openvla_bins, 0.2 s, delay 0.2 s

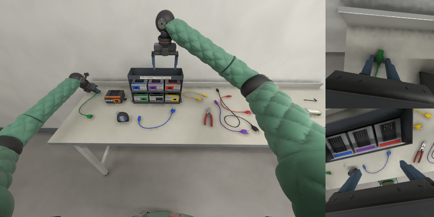R 11 -236 671, 0 72 69, 100 0 0, 110. L -560 -145 997, 11 26 96, 98 15 -15, 33. Base. Head 0 43. Camera 604, 0 -72 -69

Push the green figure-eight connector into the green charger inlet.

128 128 128 128 128 128 255 128 128 128 128 128 128 0 128 128 128 128 128
